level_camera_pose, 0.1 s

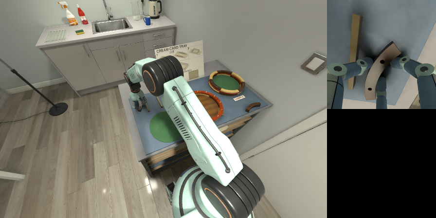R -176 668 539, -1 100 0, -100 -1 -9, 36, tips 0 -25 147, 22 13 147, -24 14 147. Base. Head -22 53. Camera 696, 0 80 60, 100 0 0
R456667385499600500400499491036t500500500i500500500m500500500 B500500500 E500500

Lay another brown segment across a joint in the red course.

R456667384500600499400499491020t500502500i497498499m505497498
